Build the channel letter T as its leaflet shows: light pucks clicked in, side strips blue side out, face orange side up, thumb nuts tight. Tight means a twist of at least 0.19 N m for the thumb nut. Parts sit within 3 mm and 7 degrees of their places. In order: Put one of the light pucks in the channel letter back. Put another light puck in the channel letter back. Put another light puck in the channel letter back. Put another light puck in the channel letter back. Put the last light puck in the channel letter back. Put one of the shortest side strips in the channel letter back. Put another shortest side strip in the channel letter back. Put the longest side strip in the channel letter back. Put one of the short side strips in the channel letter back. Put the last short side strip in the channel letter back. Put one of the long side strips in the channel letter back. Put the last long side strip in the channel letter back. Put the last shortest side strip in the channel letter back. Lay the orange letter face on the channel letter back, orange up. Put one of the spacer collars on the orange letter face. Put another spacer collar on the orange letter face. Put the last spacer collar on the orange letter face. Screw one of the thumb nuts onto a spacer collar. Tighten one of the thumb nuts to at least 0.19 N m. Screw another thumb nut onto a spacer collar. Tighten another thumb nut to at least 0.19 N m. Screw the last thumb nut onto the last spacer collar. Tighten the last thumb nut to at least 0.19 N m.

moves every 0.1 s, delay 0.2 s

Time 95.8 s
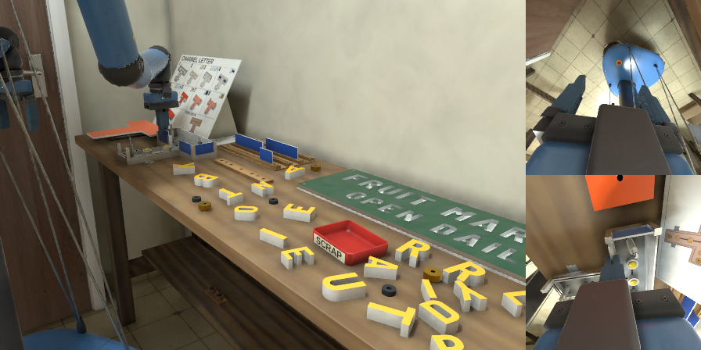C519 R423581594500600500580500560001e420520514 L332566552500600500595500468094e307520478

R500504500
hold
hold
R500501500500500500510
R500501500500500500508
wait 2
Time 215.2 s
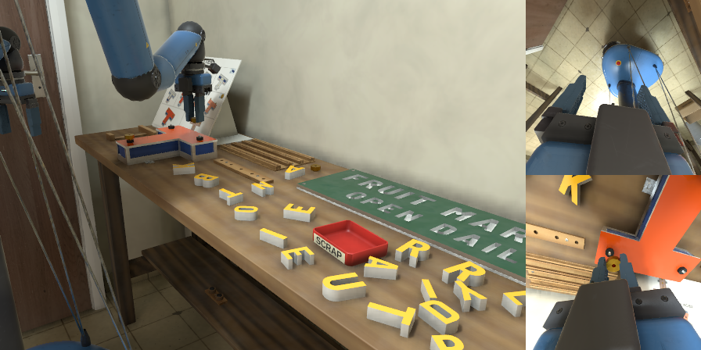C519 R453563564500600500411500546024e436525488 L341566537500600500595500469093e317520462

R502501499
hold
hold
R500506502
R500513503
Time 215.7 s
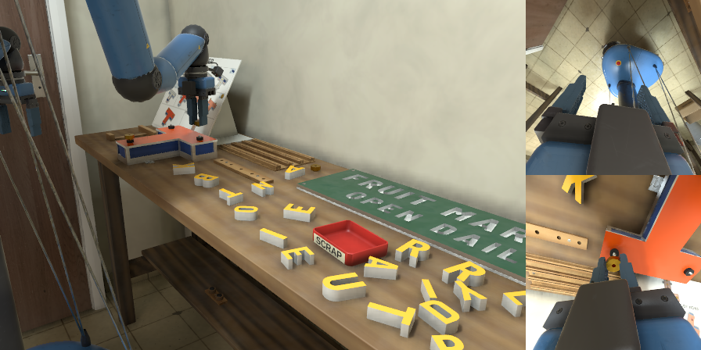C519 R455565563500600499411500546024e436525488 L341566537500600500595500469093e317520462

R500514503
R500513501
R500511500
R500508500
R500504500
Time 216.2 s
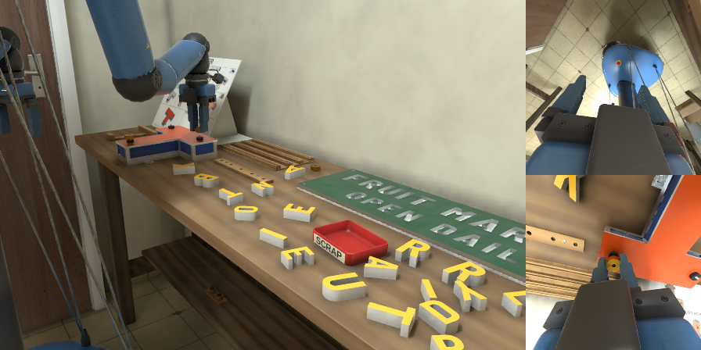C519 R455572564500600499411500546024e436525487 L341566537500600500595500469093e317520462

hold
hold
R500502500500525500500
R500502500500550500500
R500502500500559500500
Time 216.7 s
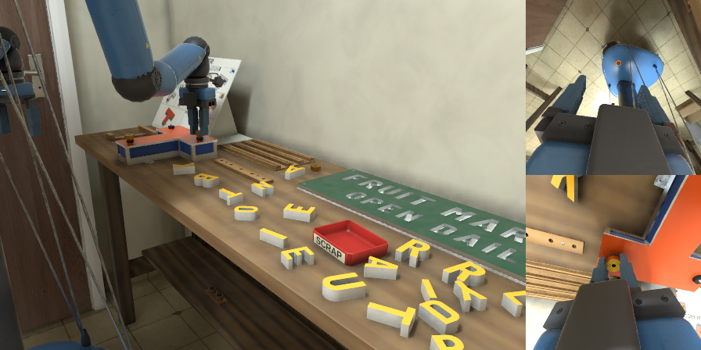C519 R455573564500600499413500550024e436525487 L341566537501600500595500469093e317520462

R500502501500559500500
R500502501500559500500
R500502501500560500500
R500502501500560500500
R500502501500560500500
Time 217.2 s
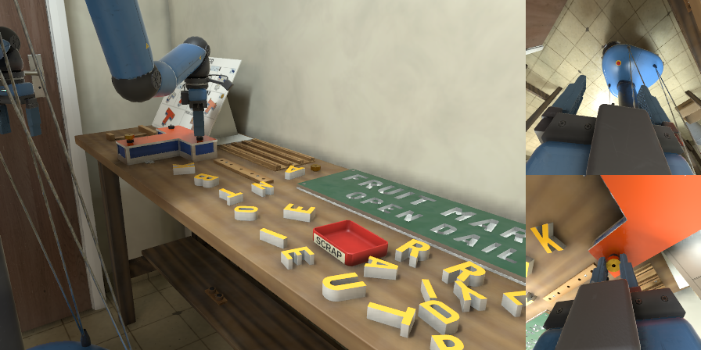C519 R455573564499600500516500599024e436525487 L341566537501600500595500469093e317520462

R500501501500560500500
R500501501500560500500
R500501501500560500500
R500501501500560500500
R500501500500560500500
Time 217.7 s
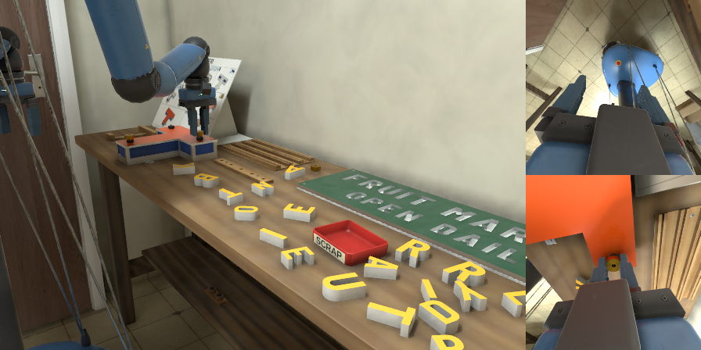C519 R455573564500600501596500528024e436525487 L341566537500600500595500469093e317520462

R500501500500560500500
R500501500500559500500
R500501500500559500500
R500501500500560501500
R500501500500560501500
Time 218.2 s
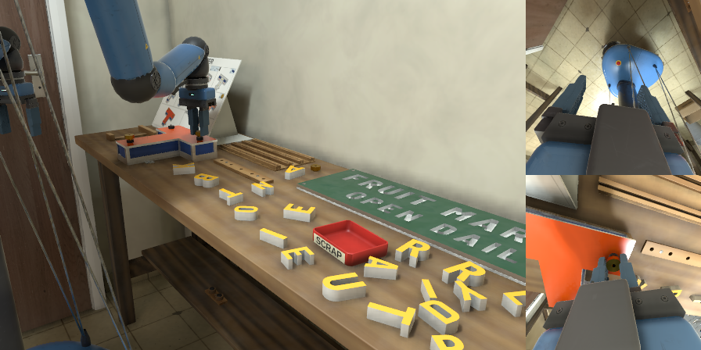C519 R456573564501600501567500426024e436525487 L341566537500600500595500469093e317520462

R500501500500560500500
R500501500500560500500
R500500500500559500500
R500500500500559500500
R500500500500560500500
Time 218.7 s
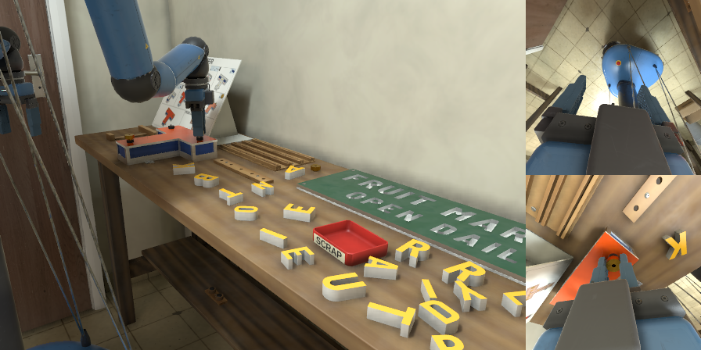C519 R456573564501600500462500407024e436525487 L341566537500600500595500469093e317520462

R500500500500560500510
R500500500500559500509
R500500500500551500500
R500500500500510500500
R500500501500465500500
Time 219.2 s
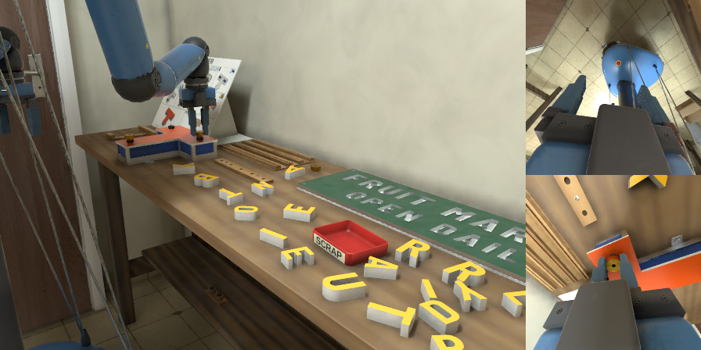C519 R456573564500600499402500481033e436525487 L341566537500600500595500469093e317520462

R499500501500444500500
R499500500500441500500
R500500500500441500500
R501499500500441500500
R500499500500441500500
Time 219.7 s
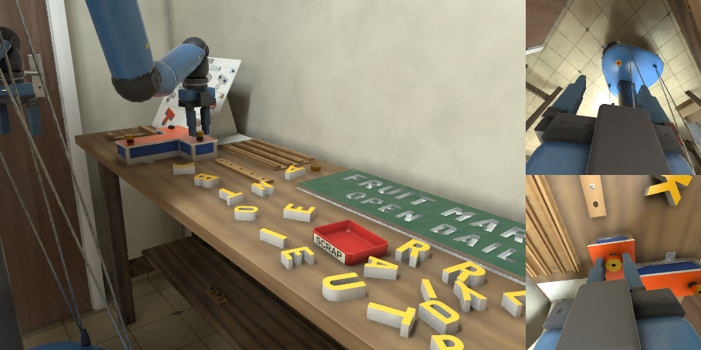C519 R455573564501600499438500421033e436525487 L341566537500600500595500469093e317520462

R500500499500441501500
R500500500500441501500
R500500500500441500500
R500500500500441500500
R500500500500441500500
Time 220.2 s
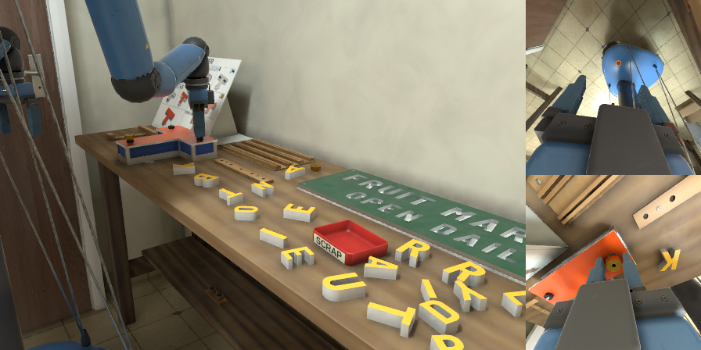C519 R456573564500600501544500410033e436525487 L341566537500600500595500469093e317520462

R500500500500441500500
R499500500500441500500
R499500499500441500500
R500500500500441500500
R500500500500441500500
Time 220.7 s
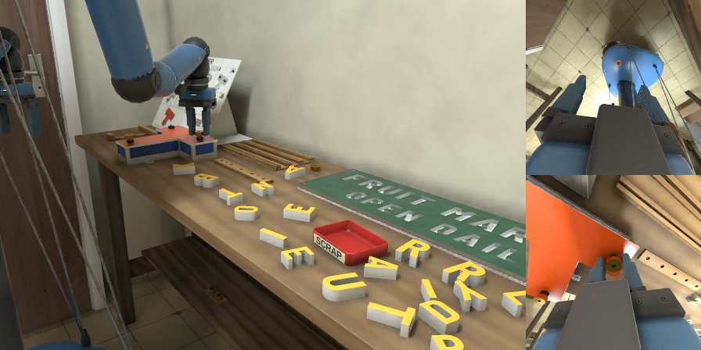C519 R455573564500600501600500500033e436525487 L341566537500600500595500469093e317520462

R500499500500441500500
R500499500500440500500
R500500500500441500500
R500500500500441500500
R500499500501441500500
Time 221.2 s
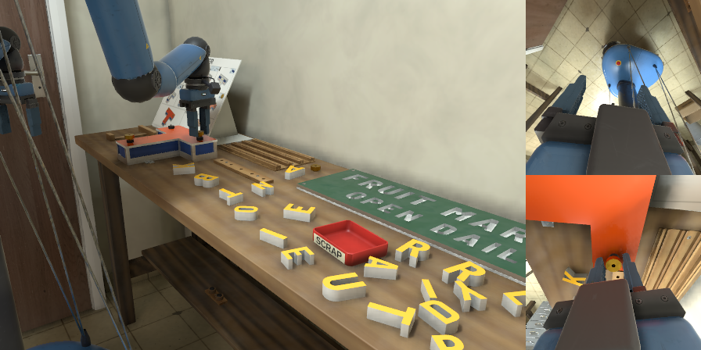C519 R455573564499600500543500590033e436525487 L341566537500600500595500469093e317520462

R500499500501441500500
R500500499500441500487
R500500500500441500500
R500500500500449500500
R500500500500491500500
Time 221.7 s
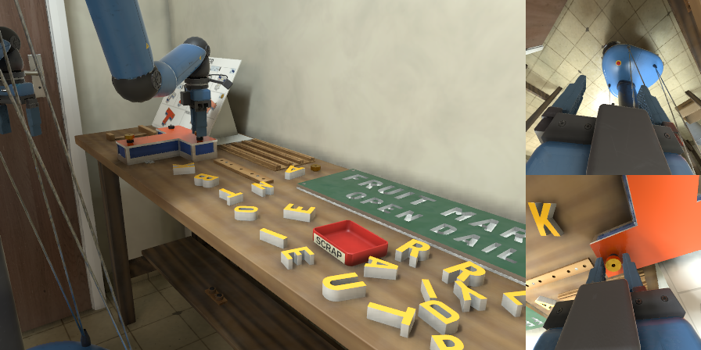C519 R455573564499600499438500578033e436525487 L341566537500600500595500469093e317520462

R500500500500535500500
R500500500500555500500
R500500500500559500491
R500500500500559500500
R500500500500559500500
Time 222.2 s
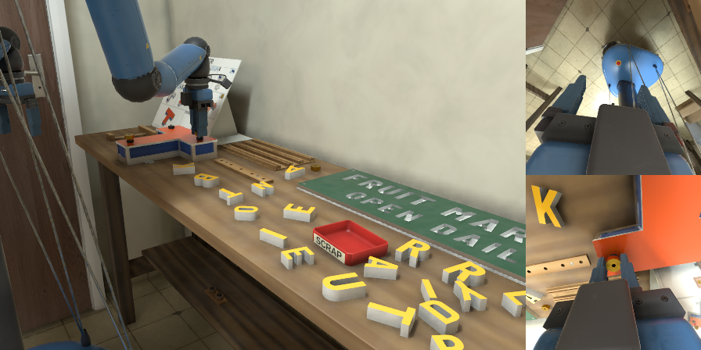C519 R455573564499600500473500596026e436525487 L341566537500600500595500469093e317520462

R500500500500559500500
R500500500500559500500
R500500500500560500500
R500500500500560500500
R500500500500559500500
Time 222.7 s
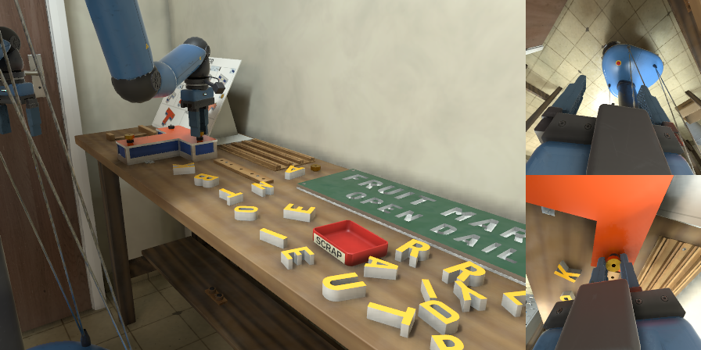C519 R456573564499600501567500574026e436525487 L341566537500600500595500469093e317520462

R500500500500559500500
R500500500500559500500
R500500500500559500500
R500500500500559500500
R500500500500559500500
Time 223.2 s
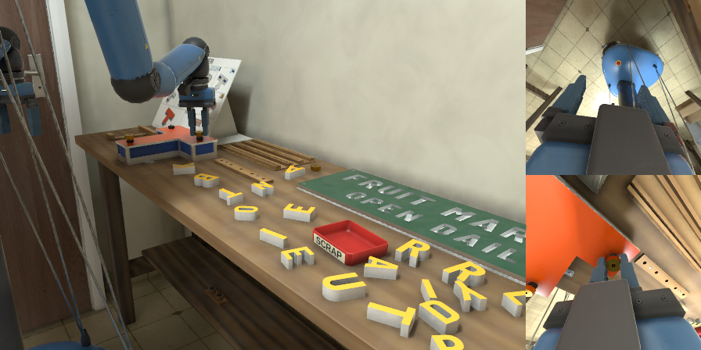C519 R456573564500600501596500472026e436525486 L341566537500600500595500469093e317520462

R500500500500559500500
R500500500500559500500
R500500500500559500500
R500500500500559500500
R500500500500559500500
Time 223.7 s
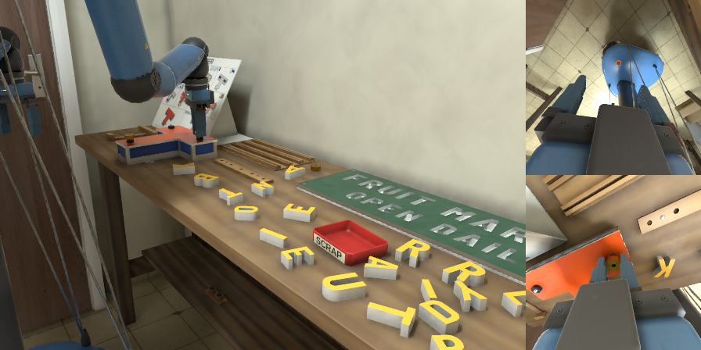C519 R456573564501600500506500400026e436525487 L341566537500600500595500469093e317520462

R500500500500559500500
R500500500500559500500
R500500500500559500510
R500500500500559500507
R500500500500555500500
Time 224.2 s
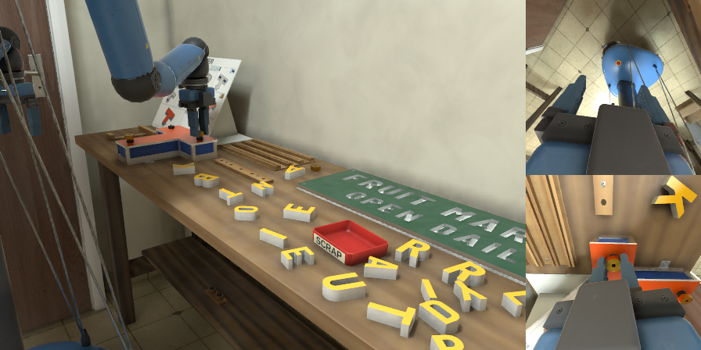C519 R456573564501600499419500441026e436525487 L341566537500600500595500469093e317520462

R500500500500535500500
hold
R500499500500502500500
hold
hold
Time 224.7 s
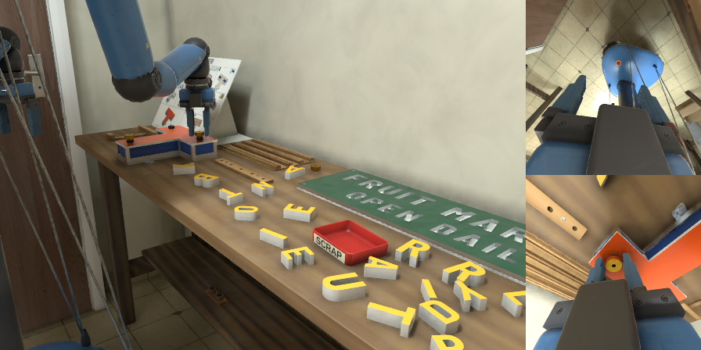C519 R456574564500600499400500502033e436525488 L341566537500600500595500469093e317520462

hold
R500500500501475500500
R500500500501450500500
R500500500500442500500
R500500500500441500500
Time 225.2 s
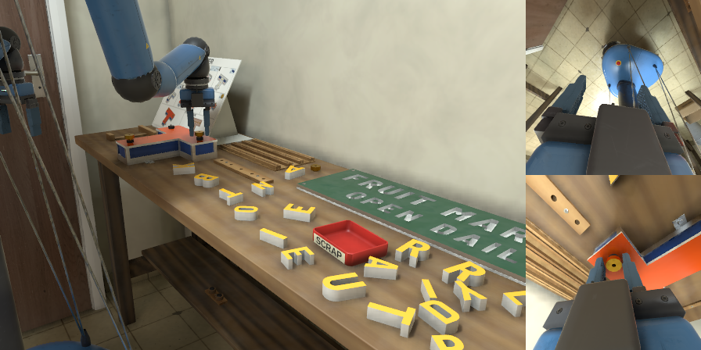C519 R456573564500600500406500466033e436525487 L341566537500600500595500469093e317520462

R500500500500441500500
R500500500500441500500
R500500500500441500500
R500500500500441500500
R500499500500441500500
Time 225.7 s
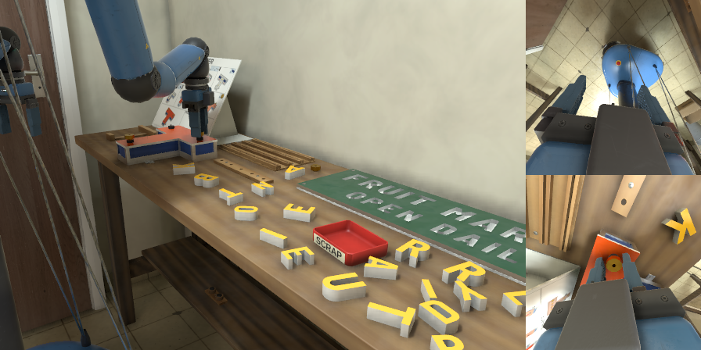C519 R456574564501600500489500401033e436525487 L341566537500600500595500469093e317520462

R500499500500441500500
R500500500500441500500
R499500500500440500500
R499500499500441500500
R500500499500441500500
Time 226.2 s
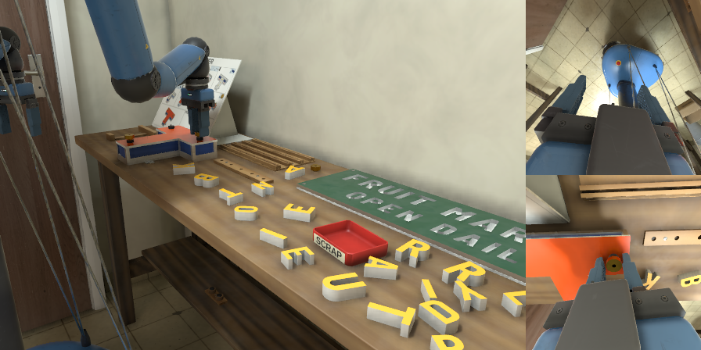C519 R455573564500600501590500457033e436525487 L341566537500600500595500469093e317520462

R500500500500441500500
R500500500500441500500
R500500500500441500500
R500500500500441500500
R500499500500441500500
